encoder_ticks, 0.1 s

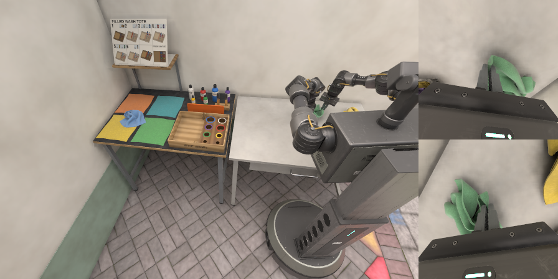R joints 90 9 -118 55 -61 8 3, 687 -179 839, 18 -1 -98, -67 -74 -11, 4. L joints 92 -7 -121 58 -54 17 67, 614 -23 837, 6 -15 -99, 99 -7 7, 4. Torso joints 724. Base. Camera -486 644 1855, 67 3 -74, -2 -100 -6
3076,2153,708,2675,1356,2133,2078,4,3089,1963,677,2702,1428,2237,2812,4,724,0,0,2048

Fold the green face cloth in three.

3090,2170,755,2733,1320,2101,2187,2,3119,2022,699,2798,1425,2207,2832,3,724,0,0,2048
